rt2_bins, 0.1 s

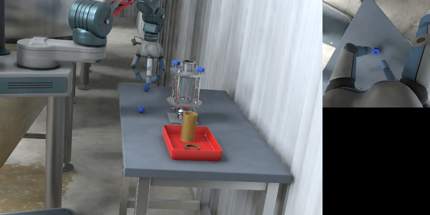R 536 231 58, 0 0 -100, 95 -31 0, 40, tips 0 -29 157, 124 0 138, 0 29 158, -124 0 138. Camera -151 -1603 577, 36 88 -31, 93 -35 10

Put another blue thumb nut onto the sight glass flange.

0 128 128 124 128 128 128 192 128 128 128 128 128 128 128 128 128 128 128 128
